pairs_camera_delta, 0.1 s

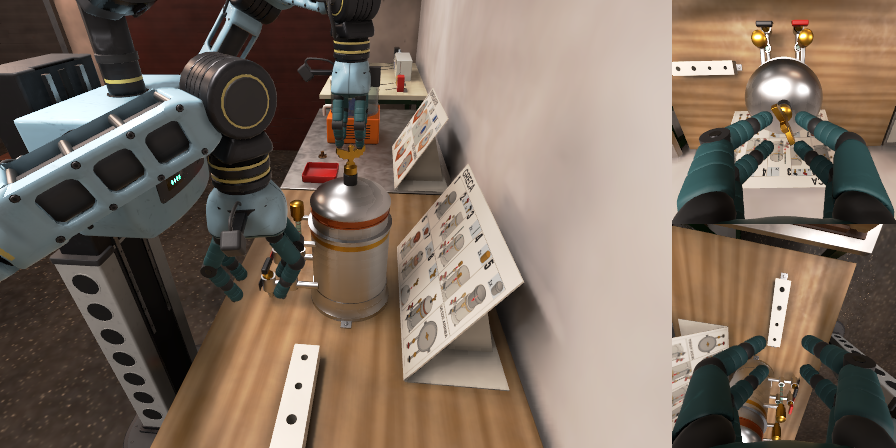R -94 68 453, 1 84 55, -100 5 -5, 36, tips 19 -26 131, 19 26 131, -19 26 131, -19 -26 131. L 28 -162 686, 1 84 55, 14 -55 83, 22, tips 19 19 131, 19 -20 131, -19 -19 131, -19 19 131. Base. Camera 634, -2 -84 -55

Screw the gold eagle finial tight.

R: position x=+0 y=+0 z=+0 grip=+1 thumb thumb_x=+0 thumb_y=+0 thumb_z=+0 index index_x=+0 index_y=+0 index_z=+0 middle middle_x=+0 middle_y=-1 middle_z=-1 ring ring_x=+0 ring_y=+0 ring_z=+0 | L: position x=-1 y=+7 z=+5 rotation rx=-0.3 ry=-16.5 rz=-11.3 grip=+1 index index_x=+0 index_y=+0 index_z=+0 middle middle_x=+0 middle_y=+0 middle_z=+0 ring ring_x=+0 ring_y=+1 ring_z=+0 | base forward=+0 left=+0 turn_left=+0.0
